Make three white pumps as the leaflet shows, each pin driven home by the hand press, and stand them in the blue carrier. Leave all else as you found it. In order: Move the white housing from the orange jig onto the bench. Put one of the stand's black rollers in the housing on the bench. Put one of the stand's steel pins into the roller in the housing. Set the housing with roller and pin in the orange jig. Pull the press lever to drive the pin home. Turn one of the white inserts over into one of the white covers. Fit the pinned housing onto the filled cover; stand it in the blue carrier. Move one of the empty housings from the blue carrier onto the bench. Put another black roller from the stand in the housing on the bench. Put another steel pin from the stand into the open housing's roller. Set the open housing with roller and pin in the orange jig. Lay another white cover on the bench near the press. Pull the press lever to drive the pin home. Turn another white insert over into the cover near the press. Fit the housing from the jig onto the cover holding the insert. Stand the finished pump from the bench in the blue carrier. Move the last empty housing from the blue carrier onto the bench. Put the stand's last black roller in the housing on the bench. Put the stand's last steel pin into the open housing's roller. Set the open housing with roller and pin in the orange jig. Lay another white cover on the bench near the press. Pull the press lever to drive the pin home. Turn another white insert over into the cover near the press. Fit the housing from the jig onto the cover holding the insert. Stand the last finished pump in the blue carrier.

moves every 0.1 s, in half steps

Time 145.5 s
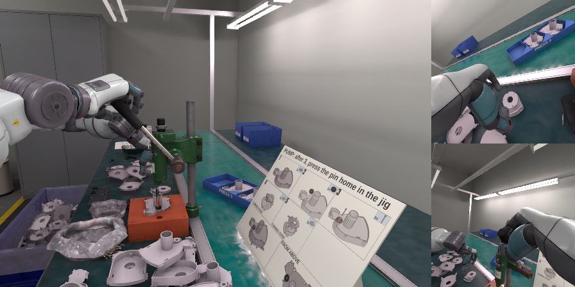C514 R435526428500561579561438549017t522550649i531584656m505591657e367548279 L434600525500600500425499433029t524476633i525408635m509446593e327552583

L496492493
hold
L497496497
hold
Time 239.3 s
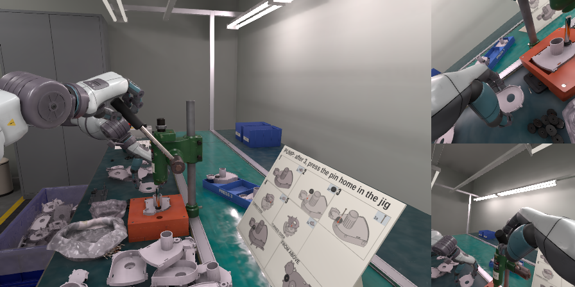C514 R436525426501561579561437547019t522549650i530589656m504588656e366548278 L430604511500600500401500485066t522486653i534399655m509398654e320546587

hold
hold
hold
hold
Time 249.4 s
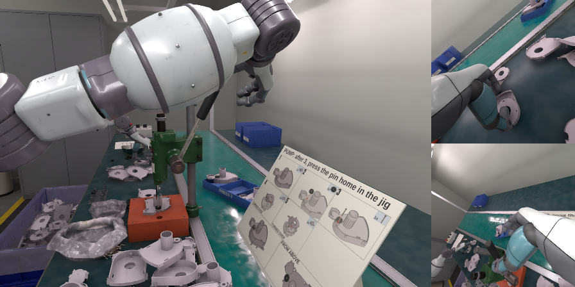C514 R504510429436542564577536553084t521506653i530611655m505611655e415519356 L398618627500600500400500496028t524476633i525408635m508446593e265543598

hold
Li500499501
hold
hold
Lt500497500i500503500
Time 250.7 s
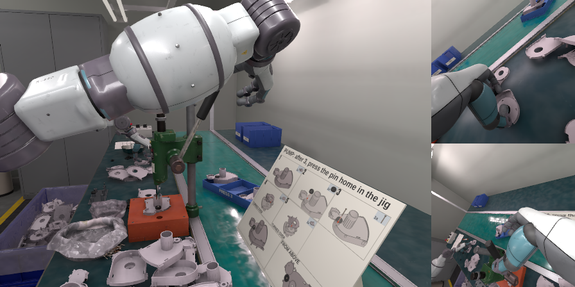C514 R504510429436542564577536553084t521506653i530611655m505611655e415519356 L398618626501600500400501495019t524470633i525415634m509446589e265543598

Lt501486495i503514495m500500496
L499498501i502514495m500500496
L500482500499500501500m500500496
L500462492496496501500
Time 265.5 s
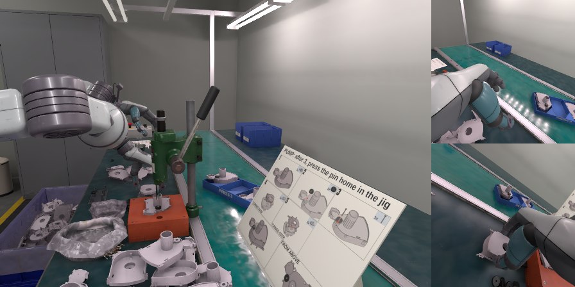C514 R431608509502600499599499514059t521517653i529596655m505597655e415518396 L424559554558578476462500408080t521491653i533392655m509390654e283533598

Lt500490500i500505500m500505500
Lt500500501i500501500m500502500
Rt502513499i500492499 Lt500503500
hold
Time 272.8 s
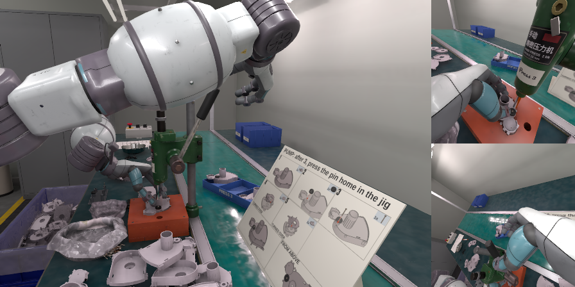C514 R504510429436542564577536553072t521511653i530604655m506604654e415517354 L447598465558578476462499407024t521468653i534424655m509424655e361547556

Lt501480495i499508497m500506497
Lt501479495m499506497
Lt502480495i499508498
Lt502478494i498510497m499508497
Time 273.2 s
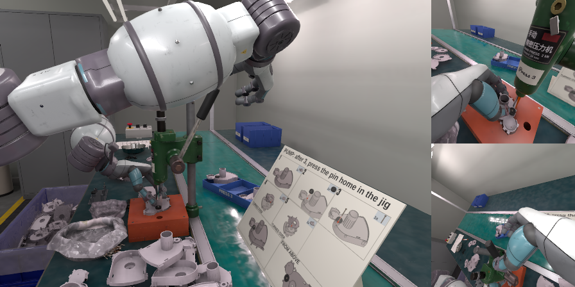C514 R504510429436542564577536553072t521511653i530604655m506604654e415517354 L447598465558578476462499407020t521464653i534424654m508424654e362547555

L500490503t502477493i498511496m500509496
L500480503
L500474503
L501474501e500482503
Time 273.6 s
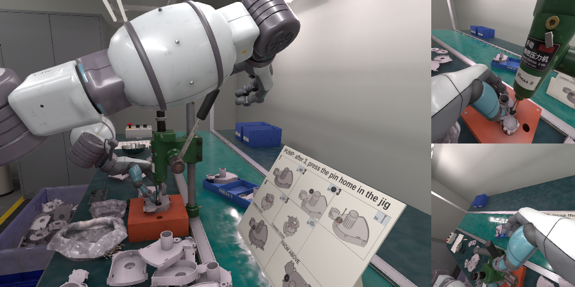C514 R504510429436542564577536553072t521511653i530604655m506604654e415517354 L447595465558578476462499407019t521464653i534424654m509424653e361546556

L501482501
L497490503
L476500509
L453498517
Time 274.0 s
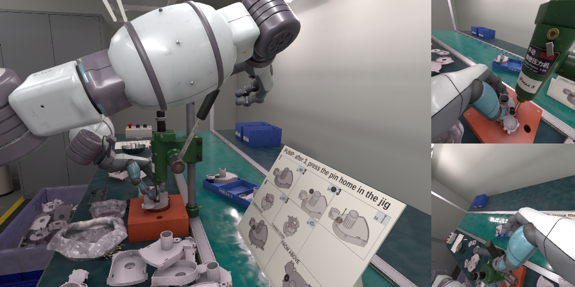C514 R504510429436542564577536553072t521511653i530604655m506604654e415517354 L444593466558578476462500407019t521464653i534424654m509424654e361545557

L440496526e468498536
L444488536499502499500e458488545
L460478562500504500500e440480559
L479466586e423474573
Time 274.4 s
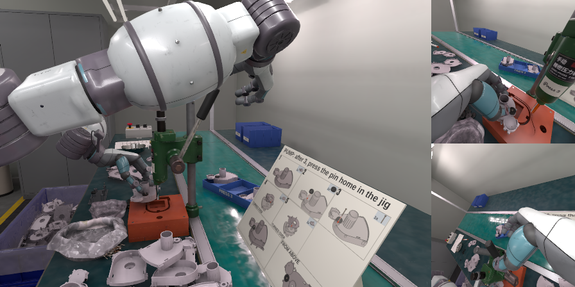C514 R504510429436542564577536553072t521511653i530604655m506604654e415517354 L435590475558578475461500408019t521464653i534424654m509424654e352543566

L494466605501506501500e409476575
L501468612500506500500e400476575
L501474615500506500500e395480572
L501478612500506500500e398484561
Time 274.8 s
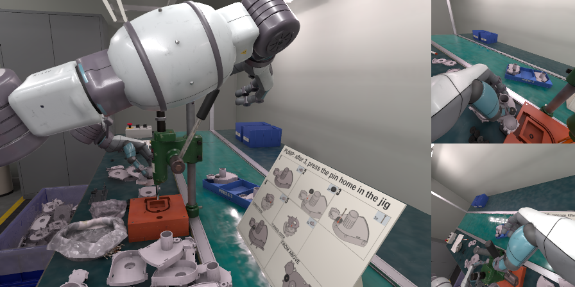C514 R504510429436542564577536553072t521511653i530604655m506604654e415517354 L434584497557578473457500410019t521464653i534424654m509424654e333539581

L500484599500506500500e409490547
L499494581500506500500e424496536
L499500548
hold
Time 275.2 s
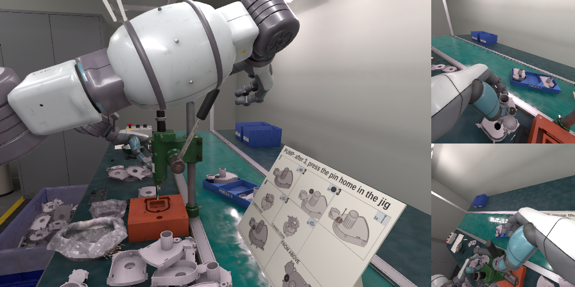C514 R503510429436542564577536553072t521511653i530604655m506604654e415517354 L434583511556578471454500411019t521464653i534424654m509424654e318537589

hold
hold
hold
hold
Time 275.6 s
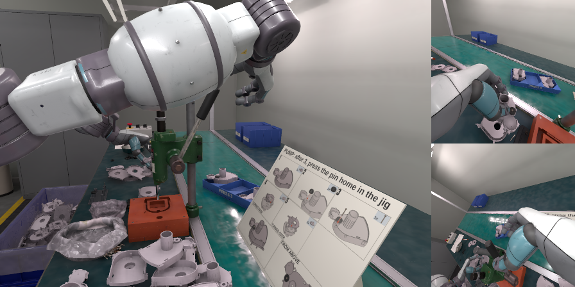C514 R504510429436542564577536553072t521511653i530604655m506604654e415517354 L434583511556578471454500411019t521464653i534424654m509424654e318537589

L489526491501500501500
L479552484503500506500
L475568479503502506500e509526495
L482564484501502504500e509522495
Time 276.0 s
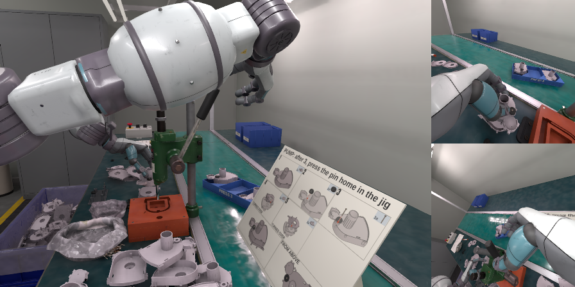C514 R504510429436542564577536553072t521511653i530604655m506604654e415517354 L431592508553580472454500411019t521464653i534424654m509424654e319541588

L488554490e504516499
L493544496500500503500e503516500
L499530499
L500526500
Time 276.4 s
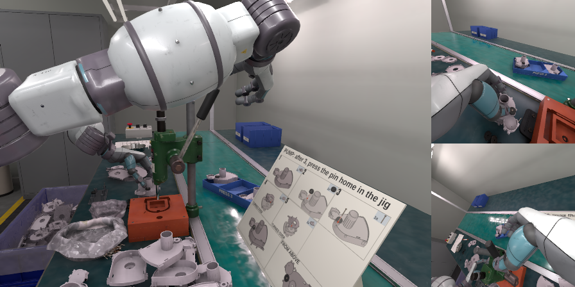C514 R504510429436542564577536553072t521511653i530604655m506604654e415517354 L429600507552580472453499412019t521464653i534424654m509424654e319544588

L500524500
L500522500
L500522500
L500528500
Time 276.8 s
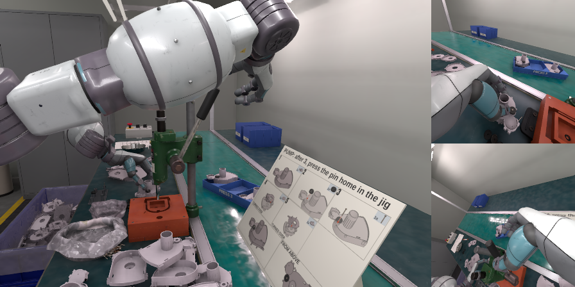C514 R503509429436542564577536553072t521511653i530604655m506604654e415517354 L429603507553580472453500412019t522464653i534424654m509424653e319546588

L500528500
hold
hold
L501512499
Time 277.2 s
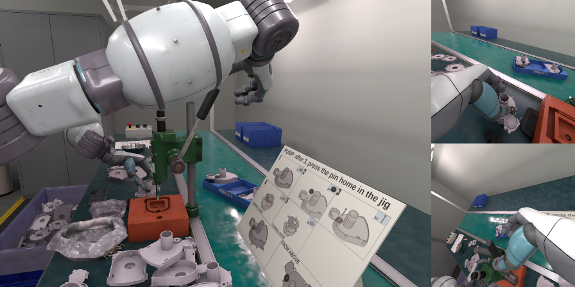C514 R503510429436542564577536553072t521511653i530604655m506604654e415517354 L429603507553580472453500412019t523463653i534424654m510423653e319547588

L501500499e504490499
L503498500
hold
Lt502477493i498510497m499509497
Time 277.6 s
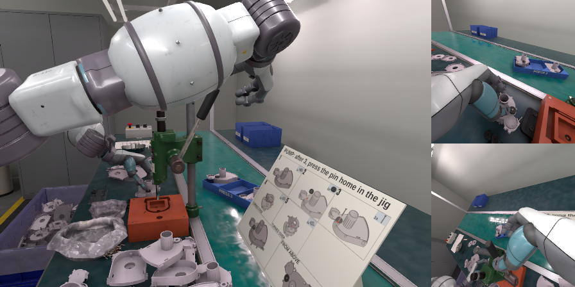C514 R504510429436542564577536553072t521511653i530604655m506604654e415517354 L429602507552580472453499412019t522463653i534424654m509423653e319545588

hold
L501500499
hold
hold
hold
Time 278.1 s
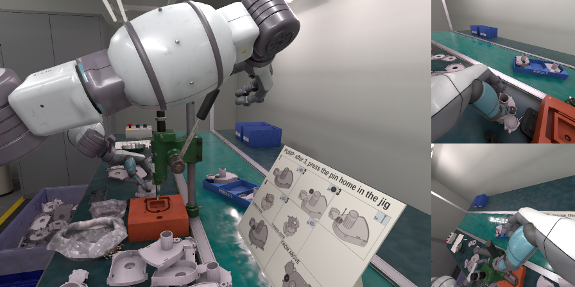C514 R504510429436542564577536553072t521511653i530604655m506604654e415517354 L429602507552580472453499411019t522463653i533423654m509423653e320545587

L499500501t501483495i499509497m500507497
L499498501t500494499i500503499m500503499
Lt500501500i500499500m500499500
L497496500
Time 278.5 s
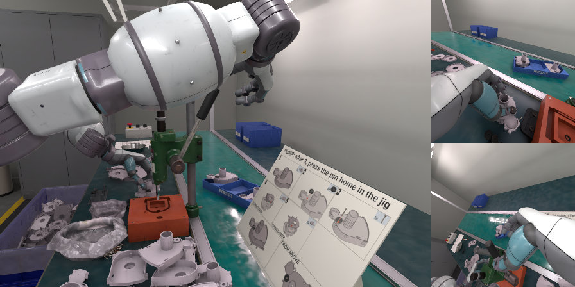C514 R504510429436542564577536553072t521511653i530604655m506604654e415517354 L429602507552580472453499411022t522465653i534422654m509422654e319545588

Li500499500m500499500
L499496501499498499500t500500499i500499500m500499500
L501498499499490496500t500502500i500497500m500497500
L502500496497480491500t500507500i499492500m500492500
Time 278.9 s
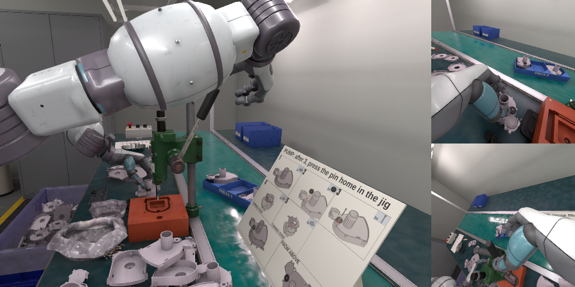C514 R503510429436542564577536553072t521511653i530604655m506604654e415517354 L429601507555579474457500410027t522466653i534419655m509419654e320545587

L502502493497472494500t500510501i500490500m500489501
L502502493500466497500t500511500i500489500m500489501e556508472
L500502494500468500500i500492500m500493500
L500502494501474501500m500496500
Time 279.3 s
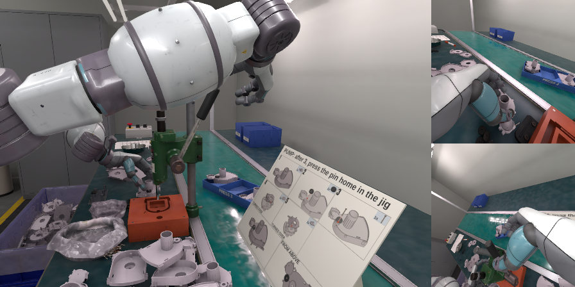C514 R504510429436542564577536553072t521511653i530604655m506604654e415517354 L429602507561578485477499403050t522478653i533406655m509407654e329548583

L499502499501486501500
hold
hold
hold
hold
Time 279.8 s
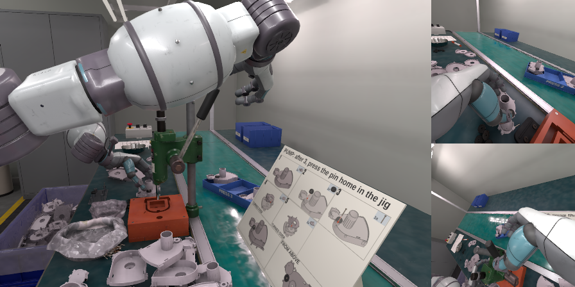C514 R504510429436542564577536553072t521511653i530604655m506604654e415517354 L429602507561578488481500402052t522478653i533406655m509406654e332549581

L503500500500492500500t500496500i500503500m500503500
L504500502499488499500i500502500m500501500
L503500500499490499500t500489499i500505499m500505499
L501500501t499499500i500502500m500502500
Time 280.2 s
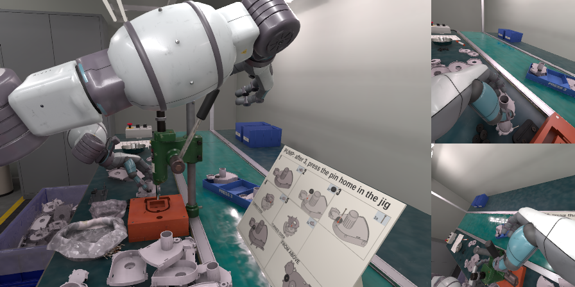C514 R504510429436542564577536553072t521511653i530604655m506604654e415517354 L430602507562578491486499401044t522473653i533409654m509408654e334550579

Lt500495500i500503500m500503500
Lt500504501i500500501m500499501
hold
Lt500499500i500502500m500503500
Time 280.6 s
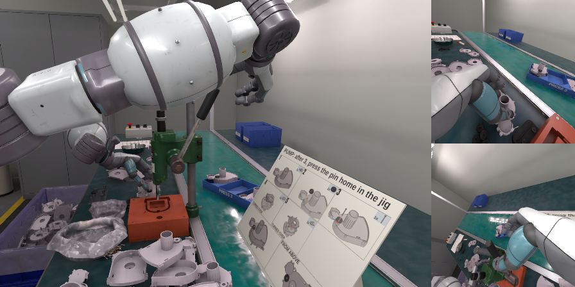C514 R504510429436542564577536553072t521511653i530604655m506604654e415517354 L430602507563578491487499401043t522473653i533410655m509410655e334550579

Lt500494500i500506500m500507500
Lt500490500i500509500m500510500
Lt500489500i500511500m500510500
Lt500494500i500506500m500506500
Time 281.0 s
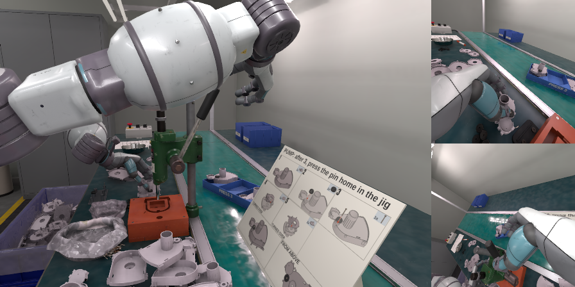C514 R504510429436542564577536553072t521511653i530604655m506604654e415517354 L430602507563578491487499401028t522467653i533418655m509418655e334550579

Lt500504500i500506500m500501500
Lt500493498i500504499m500504498
Lt501483495i499507497m500508496
Lt502475492i499509496m500510495
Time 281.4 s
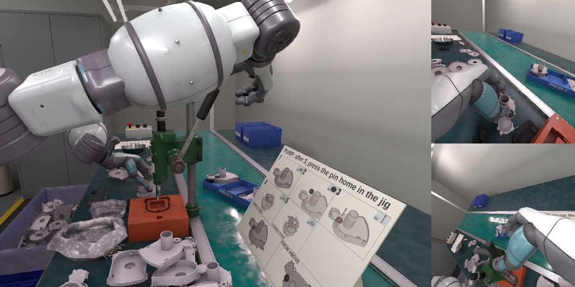C514 R504510429436542564577536553072t521511653i530604655m506604654e415517354 L430602507563578491487499401021t522464653i534423655m509422654e334550579

Lt502477493m499510496
Li498510497
hold
L500490500i498511497
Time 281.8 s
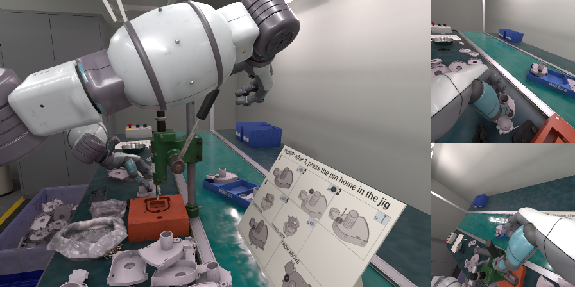C514 R504510429436542564577536553072t521511653i530604655m506604654e415517354 L430601507562578491487499401020t521462653i533422654m508422654e334550579

L500472500
L514456503500506500500e496470507
L537448507500516500500
L562448513500526500500
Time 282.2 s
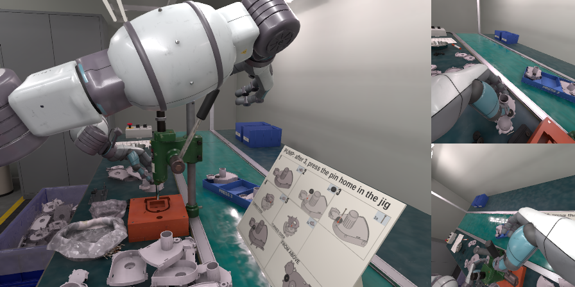C514 R504510429436542564577536553072t521511653i530604655m506604654e415517354 L433594507562578488482499402019t521462652i534423655m508422654e333545580

L586450518500534500500e480470514
L598454523500540500500e481470512
L605456527500542497500e486474508
L605462527499542499500e491482505
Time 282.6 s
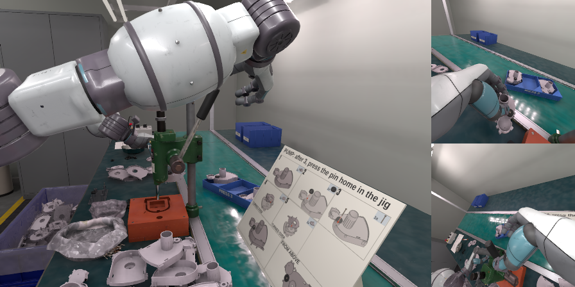C514 R504510429436542564577536553072t521511653i530604655m506604654e415517354 L454584511556578472455500411019t521462652i534423655m508422654e330540582

L607464529499542499500e500484500
L608470527499542499500e514488492
L611474527500540497500e525488485
L615480526500540497500e542490474
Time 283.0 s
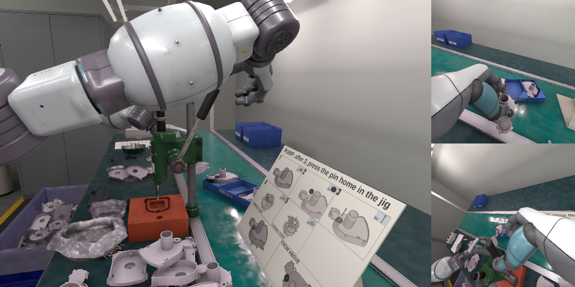C514 R504510429436542564577536553072t521511653i530604655m506604654e415517354 L475579516545578457432499427019t521462652i534423655m508422654e333536581

L617484525500540497500e551490466
L617490522499540499500e561498457
L615492518499536496500e574506444
L613504512499534496500e584520432
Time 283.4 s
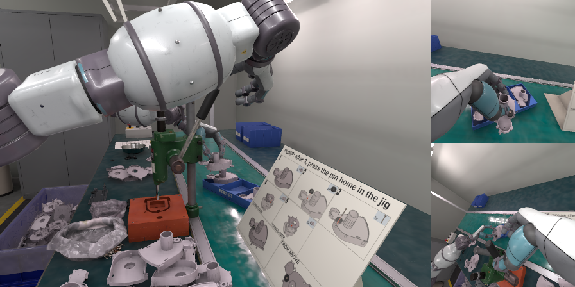C514 R504510429436542564577536553072t521511653i530604655m506604654e415517354 L497577519532578446415499448019t521462652i534423655m508422654e346535572

L610514509500530497500
L602524506500528497500
L588534503500524497500
L566540501499518499500
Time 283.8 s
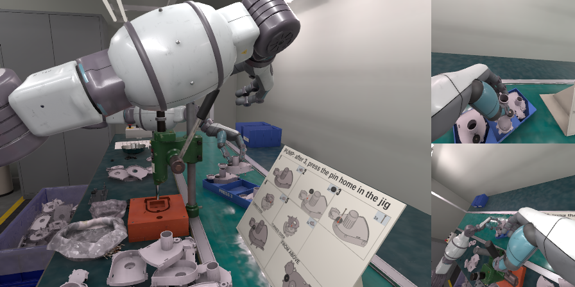C514 R504510429436542564577536553072t521511653i530604655m506604654e415517354 L514580520522577441407499464019t521462652i534423655m508422654e363543554

L537530498500510500500
hold
Lt504479494i498512496
hold
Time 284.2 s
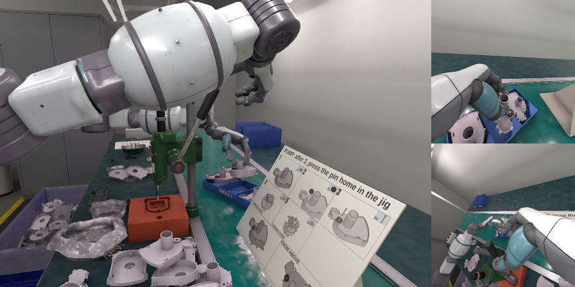C514 R504510429436542564577536553072t521511653i530604655m506604654e415517354 L519584520520577439405499469019t522462653i534423655m508423654e369546546

L501500501
hold
hold
hold
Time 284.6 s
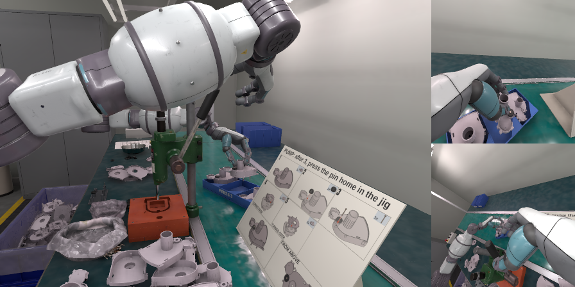C514 R504510429436542564577536553072t521511653i530604655m506604654e415517354 L519584520520577440405499468019t522462653i534422655m508423654e369546546

L497502500501500499500
L497520500506500500500
L499540499511502500500
L499550496
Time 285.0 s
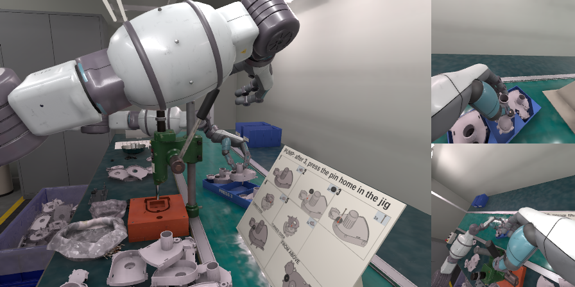C514 R504510429436542564577536553072t521511653i530604655m506604654e415517354 L519589520519580443405501469019t522462653i534422655m508423654e369547546

L500548497e500514497
L500544500
L500538500
L499532499
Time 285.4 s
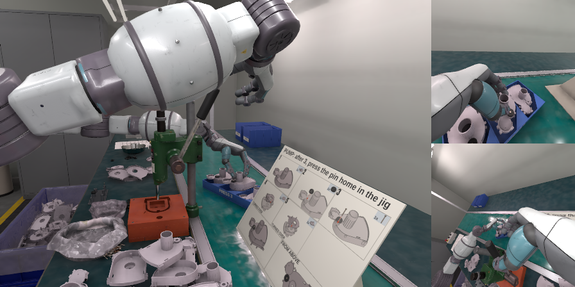C514 R504510429436542564577536553072t521511653i530604655m506604654e415517354 L519597519519580443405501469019t522462653i534422655m508423654e369551545

L500524500
L500512500
hold
L499504501501500501500
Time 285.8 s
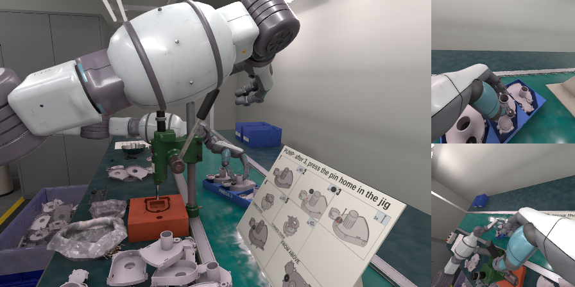C514 R504510429436542564577536553072t521511653i530604655m506604654e415517354 L519599519519580443405501469019t522462653i534422655m508423654e369553545

hold
hold
Lt501484495i498510497m500507498
L500502503t500495499i499503499m500502499
L500500503t500501500i500499500m500499500
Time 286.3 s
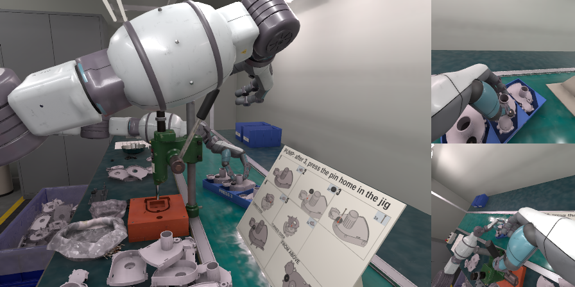C514 R504510429436542564577536553072t521511653i530604655m506604654e415517354 L519599519519581444405501469020t522463653i534422655m508422654e369552545

L500500503
L500500503m500499500
L500498503t500501500i500499500m500499500
L498496504t500503500i500497500m500497500
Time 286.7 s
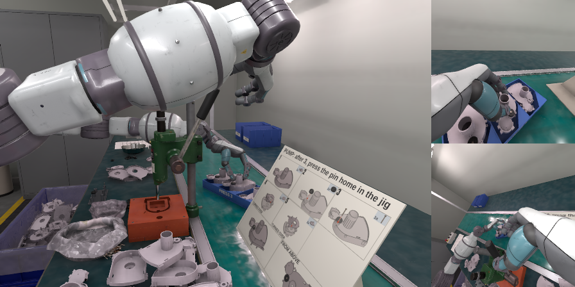C514 R504510429436542564577536553072t521511653i530604655m506604654e415517354 L518599520519581444405501469023t522464653i534421655m508421654e369552545

L498492504t499507500i500492500m500493500
L499470501t499510500i500490500m500490500
L501446499t499511500i500489499m500489500
L506430492499494499500t500507500m501492500
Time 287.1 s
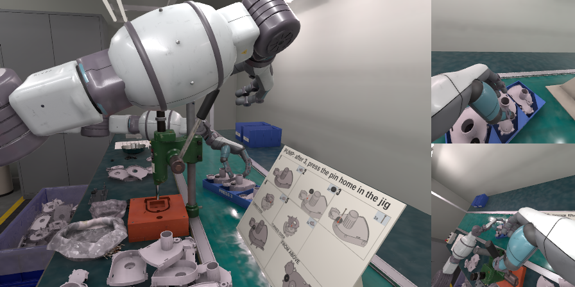C514 R504510429436542564577536553072t521511653i530604655m506604654e415517354 L518594520519581444405501469044t521475653i534410655m508410654e369550546

L512434483499486499500i500496500
L521456467499476499500e503452500
L531476454499468499500
L537498443499464499500
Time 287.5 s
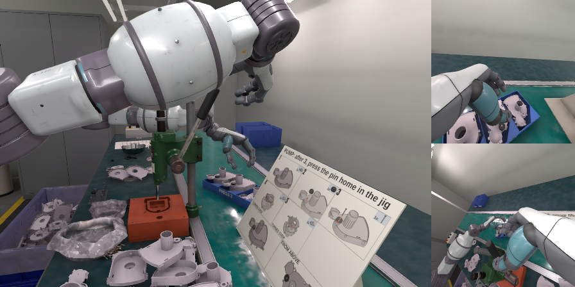C514 R503510429436542564577536553072t521511653i530604655m506604654e415517354 L522584515528580446410501455052t521478653i534405655m509406654e370541545

L538510445497462497500
L538522445496462498500
L537530446496462498500
L533538453499468499500
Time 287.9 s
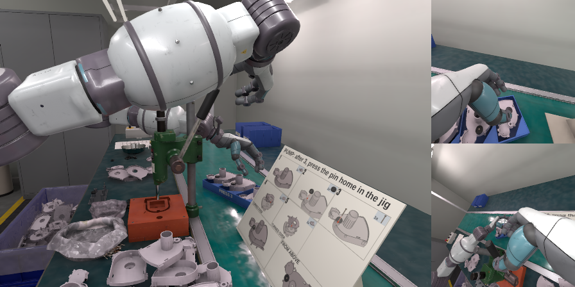C514 R504510429436542564577536553072t521511653i530604655m506604654e415517354 L531587505541578453425500434052t521478653i534405655m509406654e375538536

L525542463500474500500e527506444
L515530481500484500500
L506510492
hold
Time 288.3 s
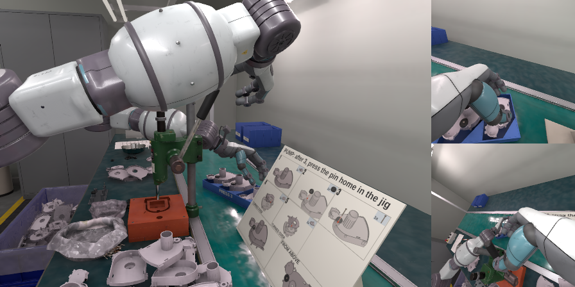C514 R504510429436542564577536553072t521511653i530604655m506604654e415517354 L534593500547578458434500425052t521478653i534405655m509406654e379539529

hold
hold
hold
L500502500
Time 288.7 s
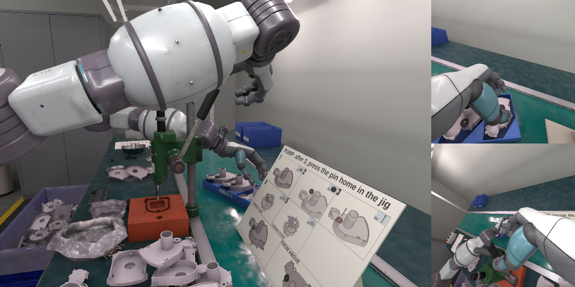C514 R504510429436542564577536553072t521511653i530604655m506604654e415517354 L534593500547578458434500425052t521478653i534405655m509406654e379539529

hold
L499512501t500496500i500504500m500503500
L500532500t500495500i500505500m500504500
L501548501497500500500i500505500m500504500
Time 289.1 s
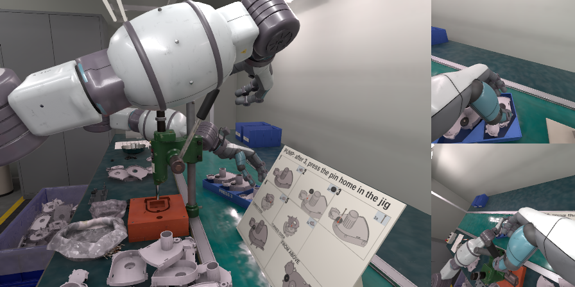C514 R503510429436542564577536553072t521511653i530604655m506604654e415517354 L534596500547578458434500425046t521475653i534409655m509409654e379540528

L503546500t500497500i500501500m500501500
L501540501t501490498i499504499m499504499
L501534499t500501500i500501500m500499500e503514489
L499526499t500495499i499504499m500503499
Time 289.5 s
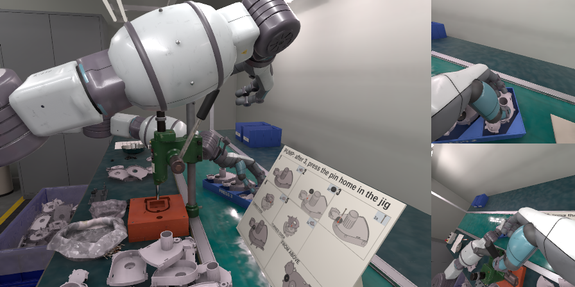C514 R504510429436542564577536553072t521511653i530604655m506604654e415517354 L534603500547577457434499425036t522468652i533412654m509412653e380545527

L499514499t499504501i500499500m500500501
Lm500500501
L501500501
hold
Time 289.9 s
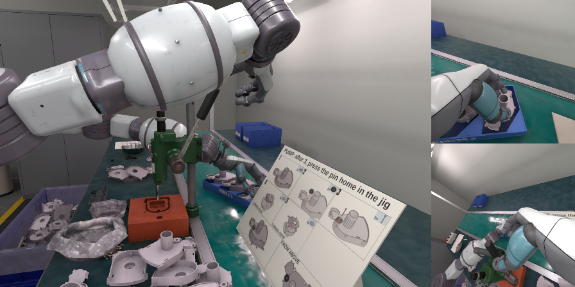C514 R504510429436542564577536553072t521511653i530604655m506604654e415517354 L534606500547577457434499425040t521472653i533412654m509411654e380546527

Lt500499500m500502500
Lt500495500i500504500m500505500
Lt500492500i500507500m500508500
Lt500490500i500510500m500510500
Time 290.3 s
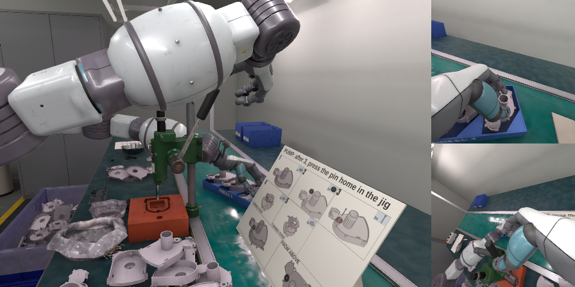C514 R504510429436542564577536553072t521511653i530604655m506604654e415517354 L534606500547577457434499425028t521466653i533417654m509418655e380546526

Lt500491500i500510500m500505500
Lt500502500i500503500m500500499
Lt500499499i500499500m500502499
Lt501490497i499502499m500506498
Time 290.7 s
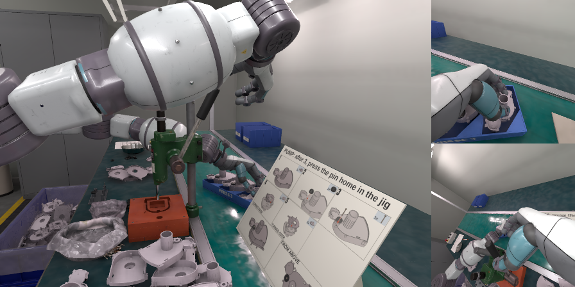C514 R504510429436542564577536553072t521511653i530604655m506604654e415517354 L534606500547577457434499425023t521465653i534421654m509420654e380546526

Lt502481495i499507498m499510497
Lt502476493i499510497m499512496
Li499510497
hold
